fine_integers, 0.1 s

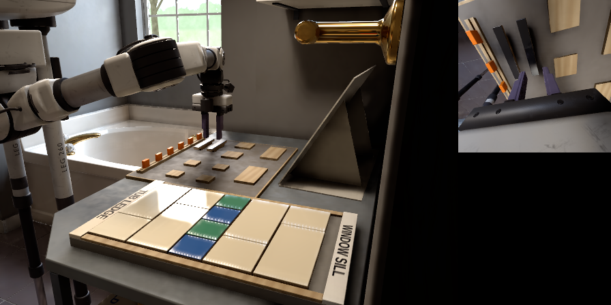R 416 483 63, 0 0 -100, 98 21 0, 33. Base. Camera 1070 -339 339, -56 77 -30, 81 58 0
41557,48329,6347,19701,24439,-44,3275,0,0,0

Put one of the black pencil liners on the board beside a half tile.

41339,48609,5547,19726,24471,-5,3275,-13,0,-1
